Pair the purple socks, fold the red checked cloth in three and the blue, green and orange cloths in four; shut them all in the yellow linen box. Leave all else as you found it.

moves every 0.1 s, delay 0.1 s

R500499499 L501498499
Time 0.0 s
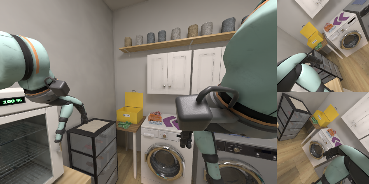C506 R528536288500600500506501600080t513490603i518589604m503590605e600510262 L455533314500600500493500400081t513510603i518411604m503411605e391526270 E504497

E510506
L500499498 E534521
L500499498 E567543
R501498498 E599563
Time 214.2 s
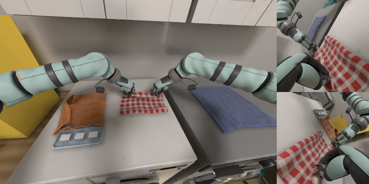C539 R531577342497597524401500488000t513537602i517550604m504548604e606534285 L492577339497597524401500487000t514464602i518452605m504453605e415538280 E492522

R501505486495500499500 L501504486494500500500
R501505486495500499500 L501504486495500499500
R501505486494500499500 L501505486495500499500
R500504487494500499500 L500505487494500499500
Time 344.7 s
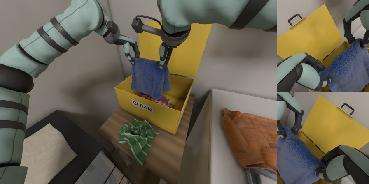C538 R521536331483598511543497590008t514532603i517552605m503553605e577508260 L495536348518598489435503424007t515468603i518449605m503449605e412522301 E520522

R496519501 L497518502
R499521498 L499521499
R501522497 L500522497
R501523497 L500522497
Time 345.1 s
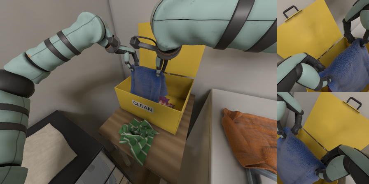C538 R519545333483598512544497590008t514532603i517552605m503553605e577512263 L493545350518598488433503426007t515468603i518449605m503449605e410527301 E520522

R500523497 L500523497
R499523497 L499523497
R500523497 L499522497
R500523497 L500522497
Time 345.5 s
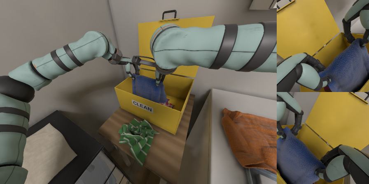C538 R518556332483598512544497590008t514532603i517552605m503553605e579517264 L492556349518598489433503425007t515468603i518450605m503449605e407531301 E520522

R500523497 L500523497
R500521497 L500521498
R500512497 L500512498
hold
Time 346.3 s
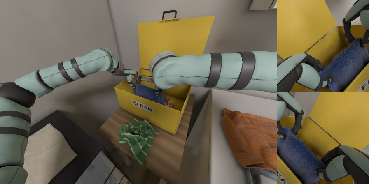C538 R518568331483598512544497590008t514532603i517552605m503553605e580522266 L492568349518598489433503426007t515468603i518450605m503449605e404535301 E520522

R501499499 Le502498501
R501499499 L501498499
L501498499
hold
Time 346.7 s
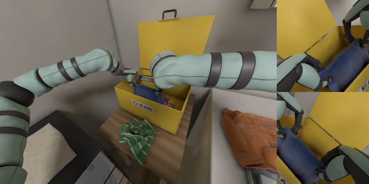C538 R518568331483598512544497590008t514532603i517552605m503553605e580522266 L492567349518598488433503426007t515468603i518450605m503449605e404534300 E520522

R501498499
hold
hold
hold
hold
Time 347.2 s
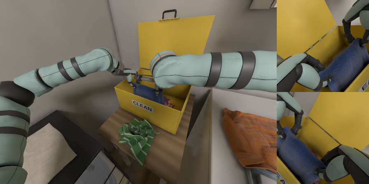C538 R518568332483598512544497590008t514532603i517552605m503553605e580522266 L492567349518598488433503425007t515468603i518450605m503449605e405534300 E520522

hold
hold
hold
hold
hold
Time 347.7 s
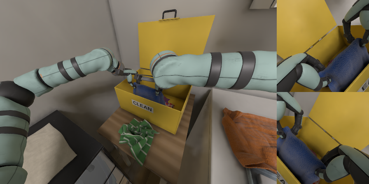C538 R518568332483598512544497590008t514532603i517552605m503553605e580522266 L492567349518598488433503425007t515468603i518450605m503449605e405534300 E520522

hold
R501505499 L501505500
R502512499 L502512500500500501500
R502514500500500501500 L502515501
R503513501 L502513502
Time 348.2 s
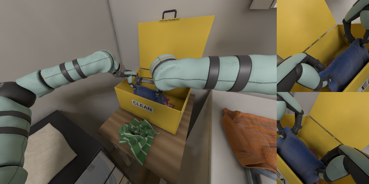C538 R518571332483598512544497590008t514532603i517552605m503553605e580524267 L493570349517598488433503426007t515468603i518450605m503449605e405535301 E520522

R505509505499501501500 L504509505
R508505510 L507505510499500501500
R509504512499500500500 L509503512
R509504512499500501500 L509503513499500501500t500486495m500505498
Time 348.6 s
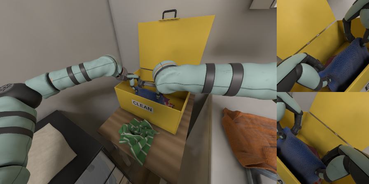C538 R520575335482598511545498590008t513532603i517552605m503553605e581528268 L494576352516598487433501425007t515469603i518450605m503449605e408538303 E520522

R509503512499500501500 L508503512
R509503512499500501500 L508504512499500501500
R509506512 L508507512
R509509512499500501500 L509509512499500501500
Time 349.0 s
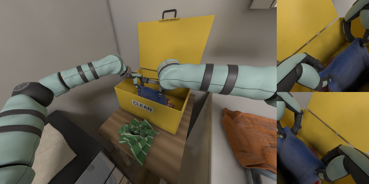C538 R524578341480598508544501590008t513532604i517552605m503553605e581531269 L498578358515598485433499426006t515468603i518449605m503449605e414540306 E520522

R509511512 L509510513
R510511513 L509510513500499501500
R509511513499500501500 L508511512499499501500
R508510512 L508510512
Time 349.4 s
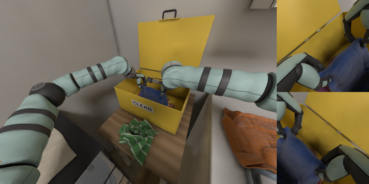C538 R528583347480598507544503590008t513532604i517552605m503553605e580536270 L502583364514598483433497425006t515468603i518450605m503449605e421543310 E520522

R507510509499500501500 L507510510500500501500
R506509507 L505510507499500501500
R506510506499500501500 L504510506499500501500
R505510506 L505510506499500501500
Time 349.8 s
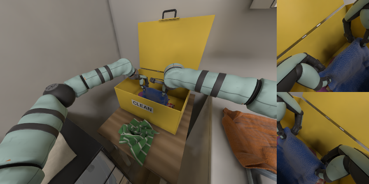C538 R530588352478597505544506590008t513532604i517552605m503553605e579541271 L504589369512597481434494425006t515469603i518450605m503450605e427547312 E520522

R505510506499501501500 L505510506499500501500
R506510506 L505510506499500501500
R505510506499500501500 L505509506m500505498
R505509505499500501500 L504508506500500501500
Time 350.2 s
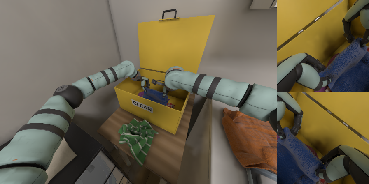C538 R532594355477597503544508589008t513531604i517552605m503553605e577545272 L507594373511597479434491426006t515469604i518450605m503450605e433550313 E520522

R503505502 L503505503
R502500499500500500500 Li499511496
R501498498
hold
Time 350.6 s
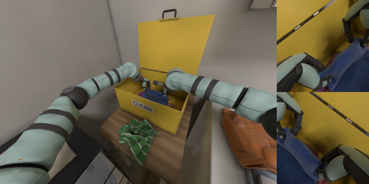C538 R534597357476597502544510589008t513531604i517551605m503553605e576547272 L508597375510597479434491426006t515469604i518450605m503450605e436551313 E520522

Lm501505498
hold
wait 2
R498489493 L497489494499500500500
R495481488 L494480489
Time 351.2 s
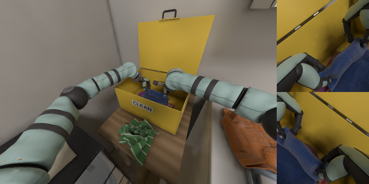C538 R534597357476597502544509589008t513531604i517551605m503553605e576547272 L508597375510597479434491426006t515469604i518450605m504450605e436551313 E520522

R493478486499500501500 L493477486e491486499
R494477487 L493477486499500501500
R494478487 L494478487
R494480487499500500500 L494479488
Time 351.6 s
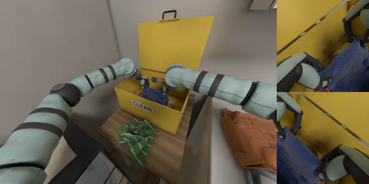C538 R531589353475597501544510589008t513531604i517551605m503553605e578542271 L505589370510597478434490426006t515469604i518450605m504450605e431546313 E520522

R495480489498500501500 L494479488498500501500
R495481489497500502500 L494480488497500502500
R495481489497500502500 L495481489497500502500
R495481489497500502500 L495481489497500502500
